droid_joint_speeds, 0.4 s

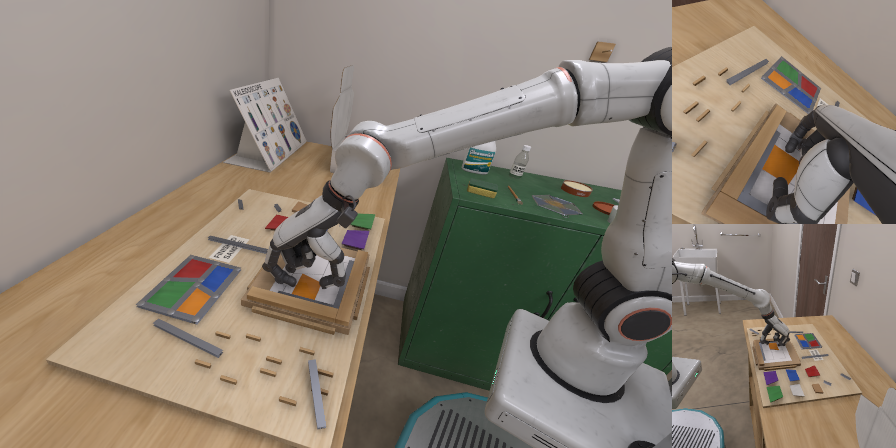R joints -26 12 105 -16 47 -4, 563 261 36, -23 -8 -97, 91 33 -24, 29, tips 22 32 154, 24 101 156, 9 64 89, -14 60 80, -33 60 72. Torso joints 401. Base. Camera 285 674 484, 43 -75 -51, -83 -55 12

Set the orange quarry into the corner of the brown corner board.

[0.00, -0.11, 0.14, 0.02, -0.02, -0.02, 0.78, 0.000, 0.000, 0.000, 0.000, 0.000, 0.000, 0.000, 0.000, 0.000, 0.000, 0.000, 0.000, 0.000, 0.000, 0.000, 0.000, 0.000, 0.000, 0.000]
